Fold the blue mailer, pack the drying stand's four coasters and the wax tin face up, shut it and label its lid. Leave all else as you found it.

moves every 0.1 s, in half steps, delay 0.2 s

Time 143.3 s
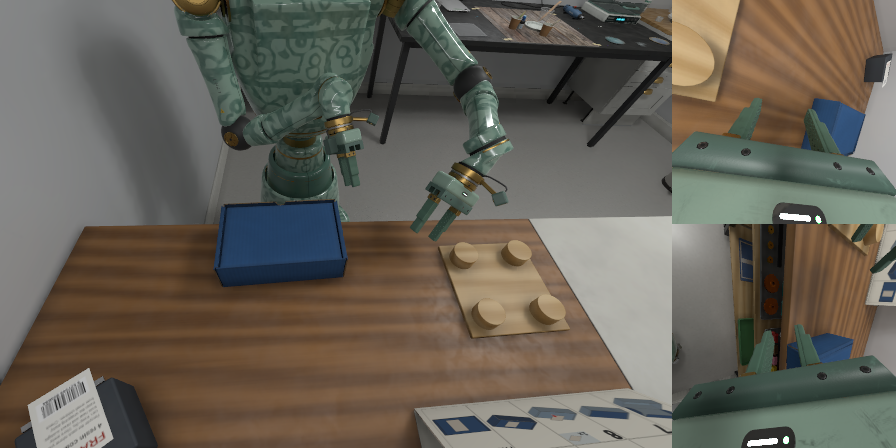C552 R515628385530578445535437431030e439624425 L554626348454574451420441485060e593588446

R394442418504488498500e460490461
R391450415501490499500e451484456
R388458410499494499500e437480451
R386468408494498497500e426480460
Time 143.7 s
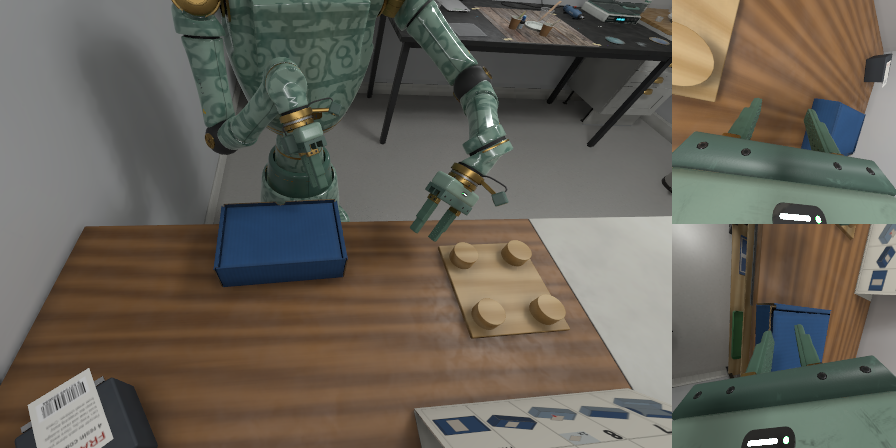C552 R494615369537580452541440431030e430623418 L554626348454574451420441485060e593588446

R385476407491500498500e425480473
R386486405489502498500e433484488
R386494403486506498500e446490500
R389506402481508497500e458496511
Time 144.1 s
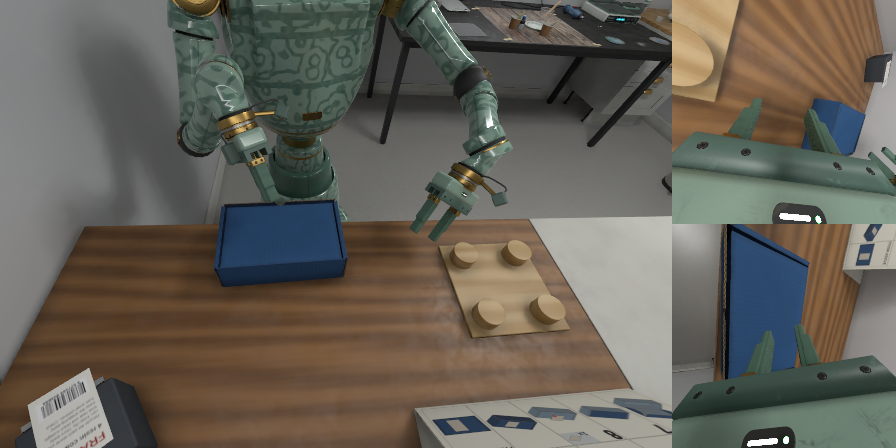C552 R474609352539579452542438433030e416619410 L554626348454574451420441485060e593588446

R390512401477512498500e468500514
R391520400473516500500e478502515
R394524399472518501500e487504515
R400528399470520500500e493504510
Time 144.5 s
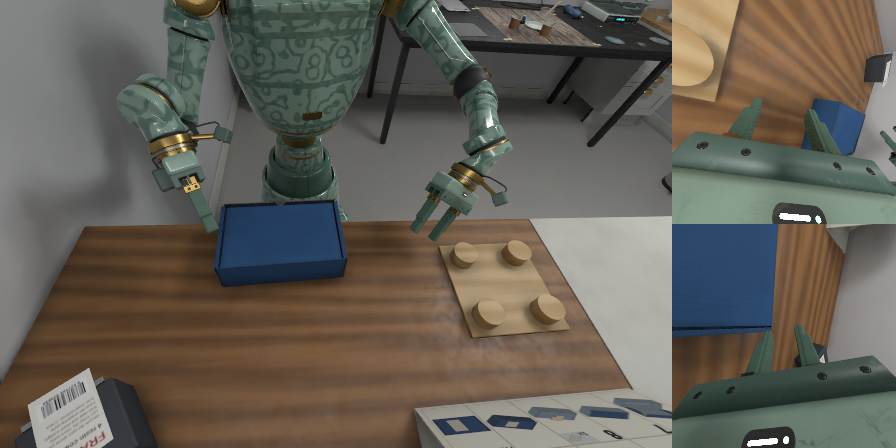C552 R448609329539571441538430440030e406618410 L554626348454574451420441485060e593588446

R401532398467524500500e497502506
R405536399466526502500e503500500
R407538400463526502500e508496491
R411538398462526503500e510492480
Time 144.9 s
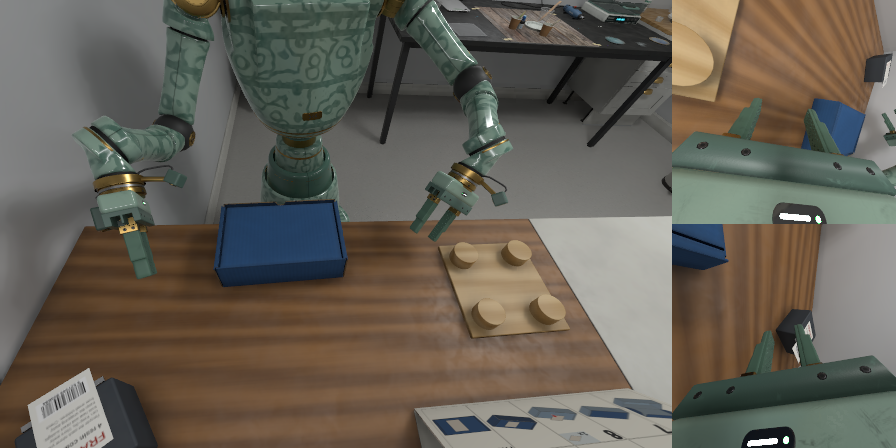C552 R427614307530557424530419451030e404617411 L554626348454574451420441485060e593588446

R418536402465528503500
R449524438476520503500
R482510478
R500502500
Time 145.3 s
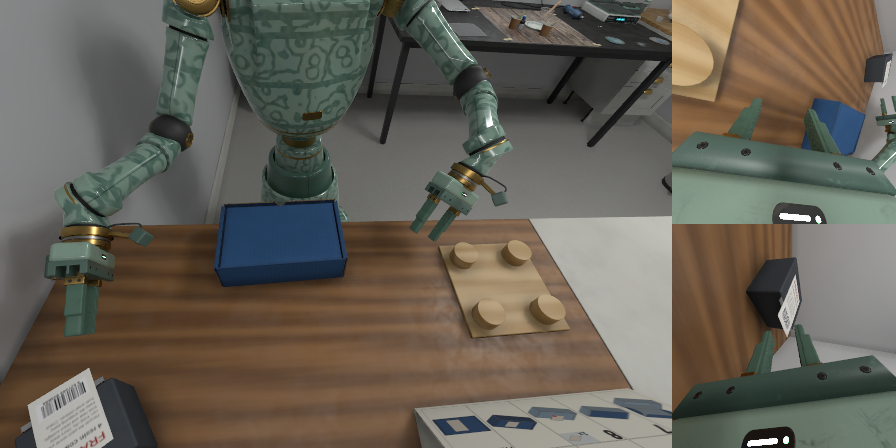C552 R408622285515536408524409468030e404615406 L554626348454574451420441485060e593588446

hold
R503502497
R504512469
R505522440500500500492
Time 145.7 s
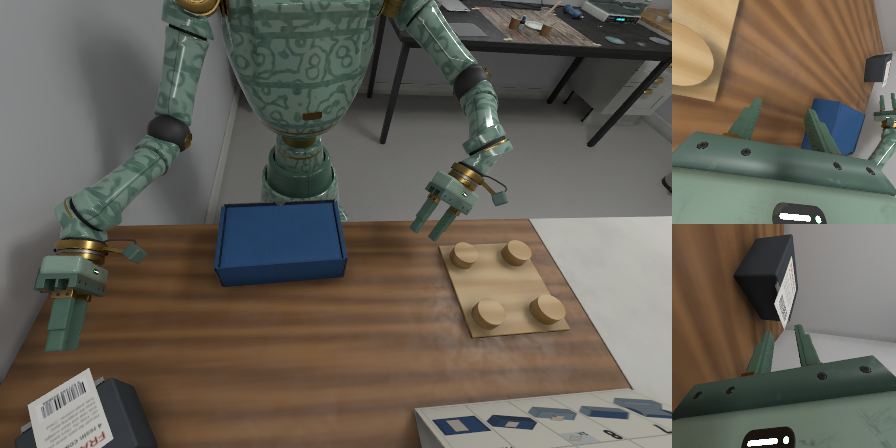C552 R405623282511532406524407471030e405614405 L554626348454574451420441485060e593588446

R504520439
R503512455
R501502474
R499498489
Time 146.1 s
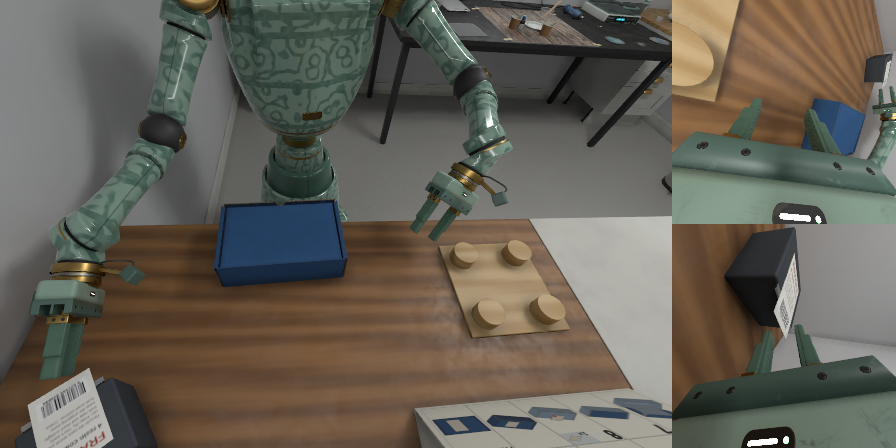C552 R406626273511532406524407471030e405608397 L554626348454574451420441485060e593588446

hold
R501498499
R501498501500500500478
hold
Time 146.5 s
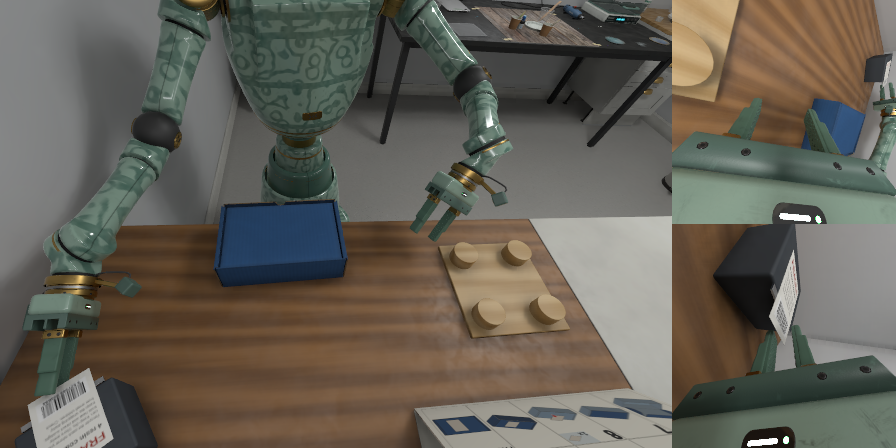C552 R406627269511532406524407471022e405604393 L554626348454574451420441485060e593588446

hold
R496500507
R492486512e502510510
R487462523e498518520
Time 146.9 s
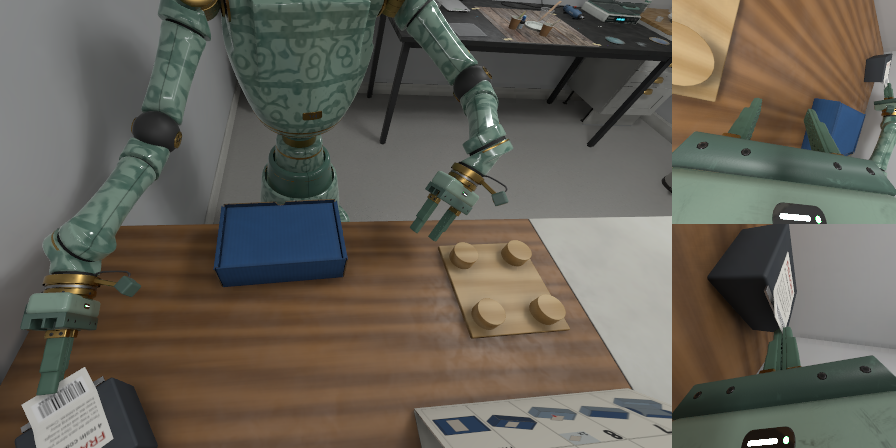C552 R407625269511531406523407472000e405604393 L554626348454574451420441485060e593588446

R485438538e490522529
R484434553e485528540
R488438562e487528545
R494460546e490520532
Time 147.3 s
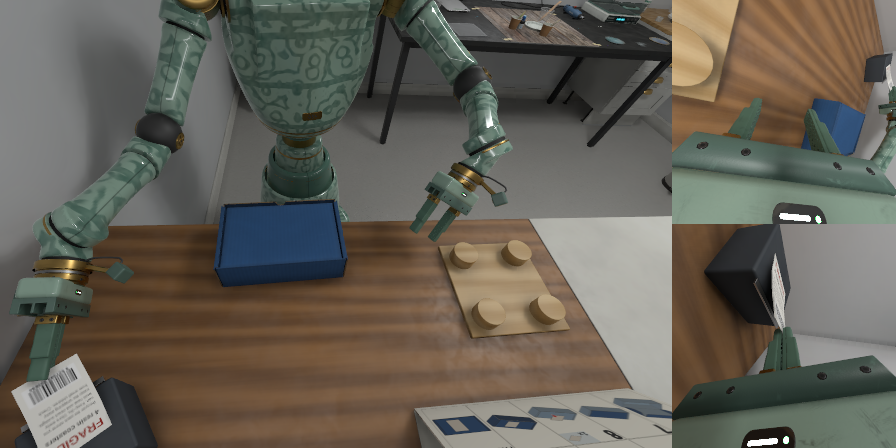C552 R404619273511532406524407471000e405608397 L554626348454574451420441485060e593588446

Re494508513
hold
R500500500
R502492504
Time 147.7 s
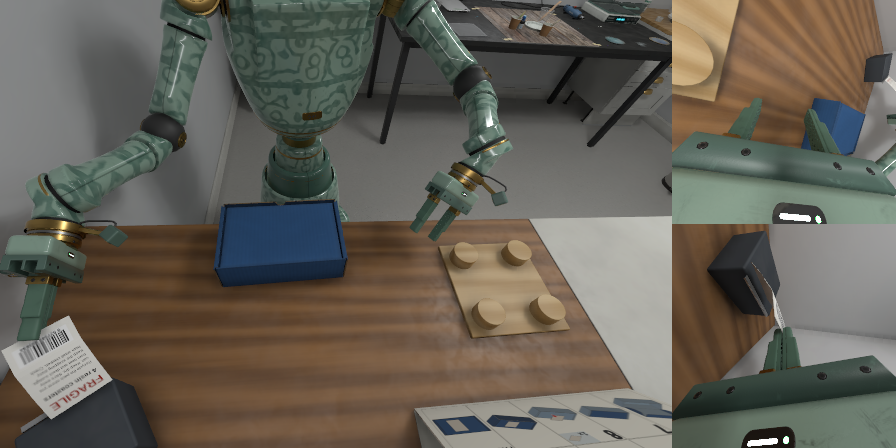C552 R403610282511532406524407471000e403612403 L554626348454574451420441485060e593588446

R518454527504498498500
R538412553511496494500e514504499
R555392571514498494500e524500492
R565394577515500495500e532496483
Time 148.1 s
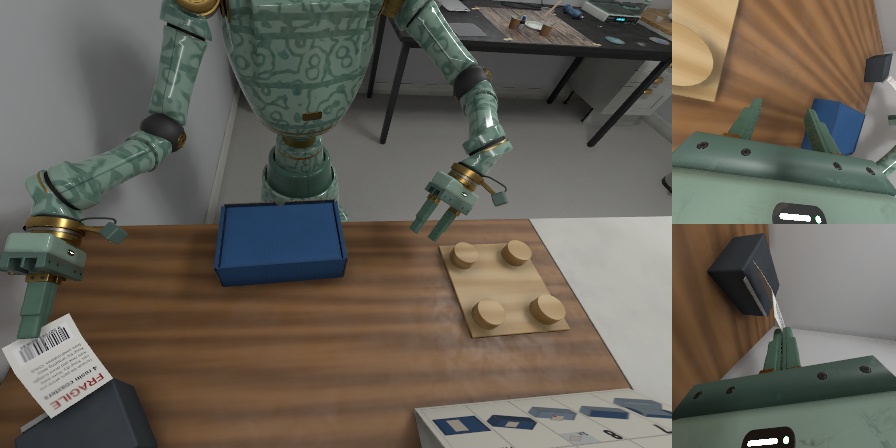C552 R404607284512533406524407470000e403612403 L554626348454574451420441485060e594588446

R577408582515502495500e546498479
R587428586514506496500e565500478
R600456590511512499500e585510493
R604484591509518502500e597520515
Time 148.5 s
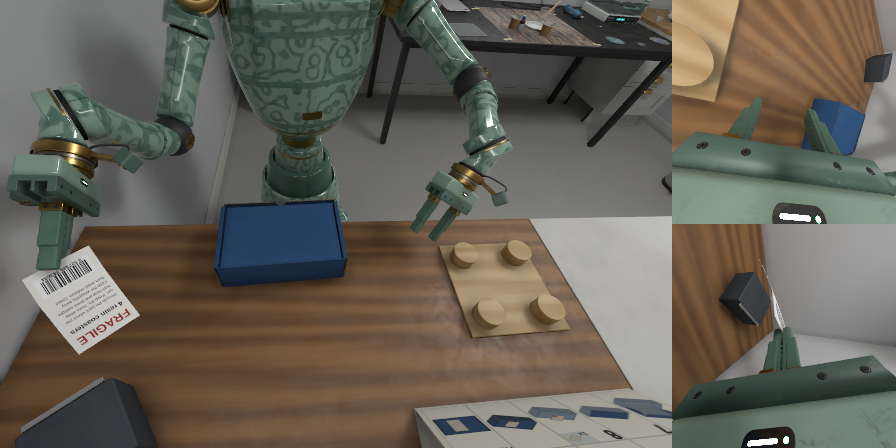C552 R417586300513542410520410461000e409612401 L554626348454574451420441485060e593588446

R602512589504524504500
R599532587499528504500
R598548583495530506500
R594558581493530507500
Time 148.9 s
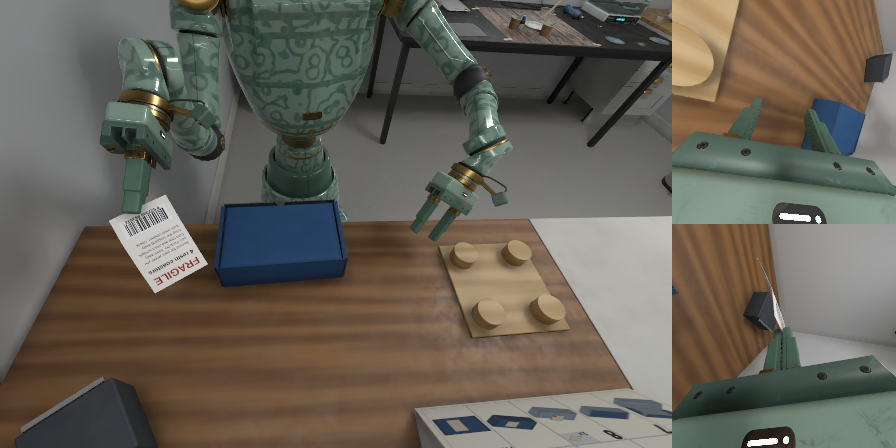C552 R437581318501547411515412454000e427616404 L554626348454574451420441485060e593588446

R589564580492530506500
R585568579490532508500e531520576
R585570579488532508500e533512570
R579566577488532508500e537506560
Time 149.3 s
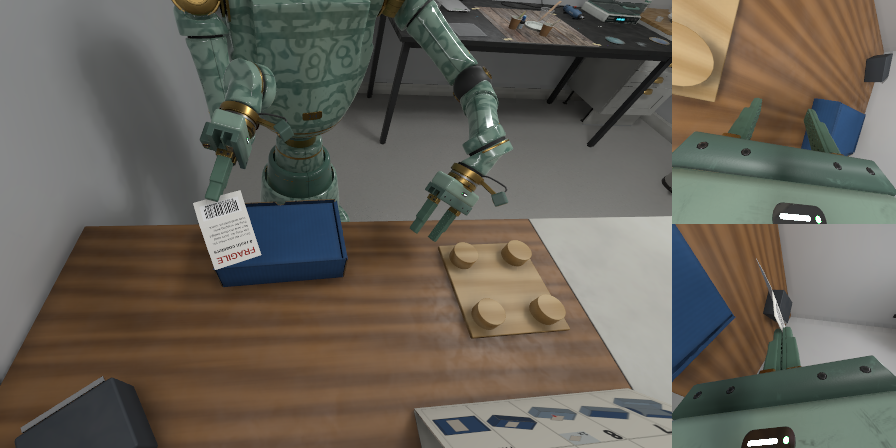C552 R456592335480541411509411456000e438624421 L554626348454574451420441485060e593588446

R554542554490522505500e527502535
R521516522
R502504504
hold
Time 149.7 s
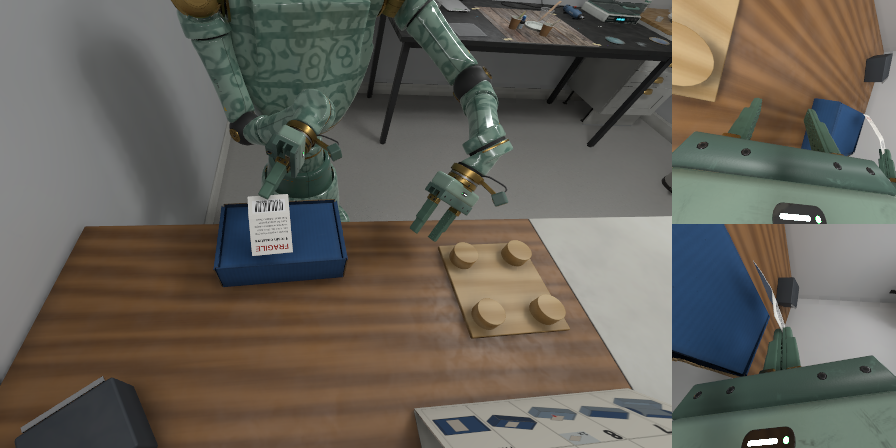C552 R471604350459532414505407463000e444625433 L554626348454574451420441485060e593588446

R499500501
R496518499
R490538499
R489548509
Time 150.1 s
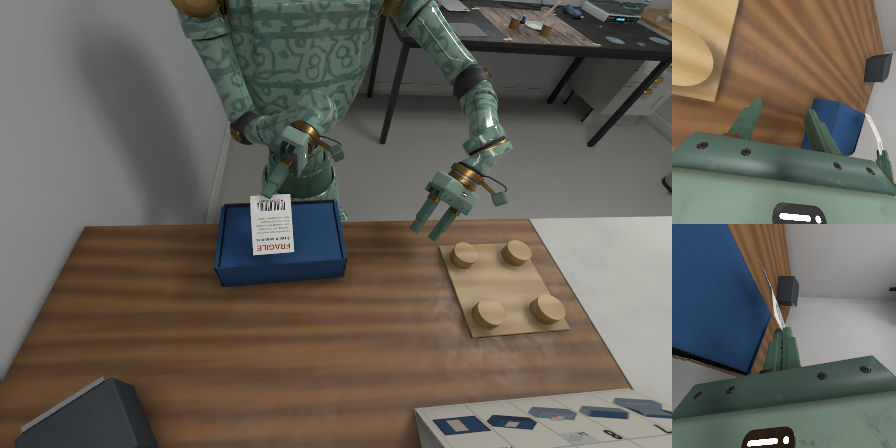C552 R471605351459532415505407463000e444625433 L554626348454574451420441485060e593588446

R493548520
R497544521500500500500
R497540519
R498536514
